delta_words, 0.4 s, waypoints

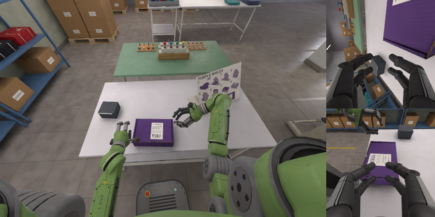R 79 591 356, -82 57 -8, -10 0 100, 22, tips 18 -19 147, 18 19 147, -18 19 147, -18 -19 147. L -216 614 318, -10 52 85, 6 85 -52, 36, tips 18 26 147, 18 -26 147, -18 -26 147, -18 26 146. Base. Head -7 53. Camera 773, 0 80 60, 100 0 0

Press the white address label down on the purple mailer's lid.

R left 83 down 27 near 24 tipaway 1 cw 5 tipright 19 close 15t500509499i500490498m500489498r500510498 L left 2 near 1 tipaway 0 close 1t500499500i500500500m500500500r500500500 B500500500
